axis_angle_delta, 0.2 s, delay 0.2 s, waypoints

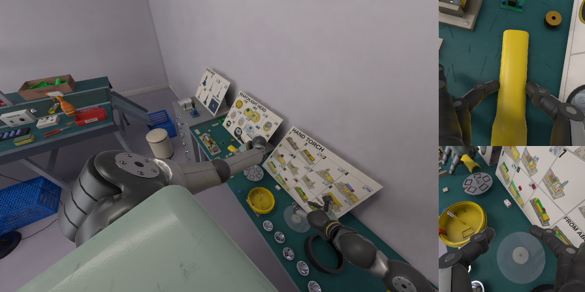R 535 -11 150, 50 59 -64, 75 -66 -1, 49, tips 0 -34 145, 23 103 129, 0 32 147, -23 100 131. L 654 433 18, 4 55 -83, 100 -7 0, 34, tips 0 28 144, 23 -93 137, 0 -24 145, -23 -94 136. Base. Head 46 46. Camera 111 57 764, 48 50 -72, 72 -70 0

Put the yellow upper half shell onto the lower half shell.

right position: 0.0 0.0 0.0; rotation: -0.94 0.33 0.11 0.5; gripper: 5.0; thumb: 0.0 0.0 0.0; index: 0.0 0.0 -0.1; middle: 0.0 -0.1 0.0; ring: 0.0 0.2 -0.2
left position: 0.1 0.0 1.4; rotation: 0.18 -0.92 0.34 0.5; gripper: 2.0; thumb: 0.0 -0.3 0.0; index: 0.0 0.5 0.3; middle: 0.0 0.3 0.0; ring: 0.0 0.8 0.5
base: 0.0 0.0 0.0
head: -0.4 0.1
